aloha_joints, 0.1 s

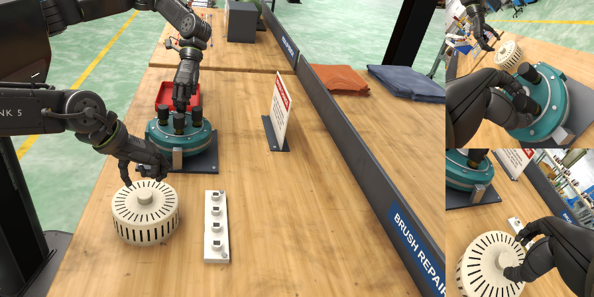R joints 117 56 -125 117 79 -39 31, 506 -172 999, 0 0 -100, 82 58 0, 46, tips 12 10 104, 20 68 105, 6 69 105, -9 33 56, -18 32 50. L joints 108 52 -113 101 129 -55 -55, 486 160 1012, 0 2 -100, -2 100 2, 31, tips 12 -18 104, 21 -62 105, 6 -62 106, -9 -36 47, -18 -35 42. Torso joints 727. Base. Camera 731 -655 1435, -12 82 -56, 98 19 7
[1.884, 0.915, -1.977, 1.757, 2.245, -0.968, -0.968, 0.38, 0.012, -0.018, 0.104, 0.021, -0.062, 0.105, 0.006, -0.062, 0.106, -0.009, -0.036, 0.047, -0.018, -0.035, 0.042, 2.037, 0.981, -2.175, 2.041, 1.384, -0.683, 0.536, 0.56, 0.012, 0.010, 0.104, 0.020, 0.068, 0.105, 0.006, 0.069, 0.105, -0.009, 0.033, 0.056, -0.018, 0.032, 0.050, 0.727, 0.000, 0.000, 0.000]

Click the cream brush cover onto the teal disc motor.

[2.111, 0.961, -2.229, 2.002, 1.826, -0.630, -0.096, 0.43, 0.012, -0.017, 0.104, 0.020, -0.063, 0.105, 0.005, -0.065, 0.106, -0.009, -0.036, 0.047, -0.018, -0.034, 0.043, 2.036, 0.980, -2.176, 2.038, 1.385, -0.683, 0.534, 0.56, 0.012, 0.010, 0.104, 0.020, 0.068, 0.105, 0.006, 0.069, 0.105, -0.009, 0.033, 0.056, -0.018, 0.032, 0.049, 0.727, 0.000, 0.000, 0.000]
